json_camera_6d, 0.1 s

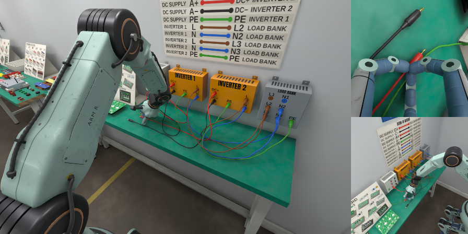R -165 7 892, -42 45 79, 21 -80 57, 1, tips 0 -8 133, 6 4 130, -8 7 133. Camera 519, -6 -81 -58
{"arm": {"position": [-0.165, 0.007, 0.892], "rotation": [-0.882, -0.403, -0.243, 0.207, -0.796, 0.569], "gripper": 0.001, "thumb": [0.000, -0.008, 0.133], "index": [0.006, 0.004, 0.130], "middle": [-0.008, 0.007, 0.133]}}

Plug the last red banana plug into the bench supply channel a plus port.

{"arm": {"position": [-0.167, 0.008, 0.893], "rotation": [-0.881, -0.405, -0.245, 0.206, -0.795, 0.571], "gripper": 0.000, "thumb": [0.000, 0.001, 0.127], "index": [0.000, 0.000, 0.125], "middle": [0.002, -0.001, 0.125]}}
